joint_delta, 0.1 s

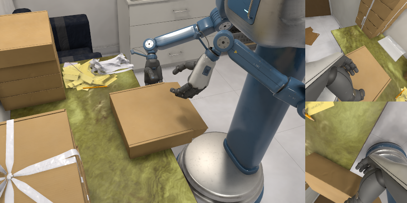R joints -20 19 11 86 80 -80 73, 409 -272 44, 20 98 5, 1 5 -100, 121, tips 21 -4 176, 30 137 178, 6 137 178, -18 138 173, -39 137 151. L joints -19 9 -51 135 -32 -90 132, 378 -58 252, 43 -63 -64, -33 -77 54, 65, tips 21 -23 176, 30 -109 178, 6 -109 178, -18 -110 173, -39 -113 155. Torso joints 610. Camera 822 816 1019, -27 -69 -68, -94 33 3

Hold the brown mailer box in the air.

R498482482524474517525501t500500500i500500500m500500500r500500500l500502499 L493464447486444490509501t500500500i500500500m500500500r500500500l500500500
